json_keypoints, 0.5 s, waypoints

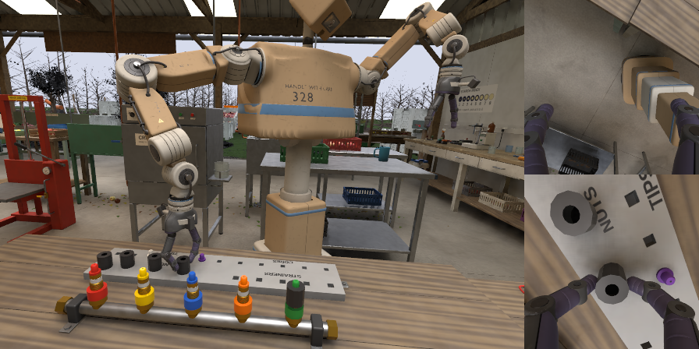R 205 -479 889, 0 0 -100, -49 87 0, 30, tips 0 -23 146, 0 24 146. L 303 359 1261, 0 0 -100, 0 -100 0, 126, tips 0 75 146, 0 -74 147. Base. Camera 848 -580 1275, -87 44 -23, 44 90 4
{"right": {"points": [205.4, -478.7, 1008.9, 217.4, -500.9, 888.9, 192.8, -457.0, 888.8], "thumb": [0.0, -23.2, 146.0], "index": [0.0, 23.8, 146.4]}, "left": {"points": [303.3, 359.1, 1380.8, 303.2, 286.0, 1260.8, 303.1, 432.1, 1260.8], "thumb": [0.0, 74.6, 146.0], "index": [0.0, -74.1, 146.5]}, "base": [0.0, 0.0, 0.000]}

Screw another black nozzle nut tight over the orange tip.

{"right": {"points": [224.1, -473.3, 1033.9, 236.6, -485.1, 913.8, 210.7, -461.8, 913.9], "thumb": [0.0, -14.2, 142.9], "index": [0.0, 9.8, 142.5]}, "left": {"points": [303.2, 359.0, 1380.9, 303.1, 285.8, 1261.0, 303.0, 431.9, 1260.8]}, "base": [0.0, 0.2, 0.000]}
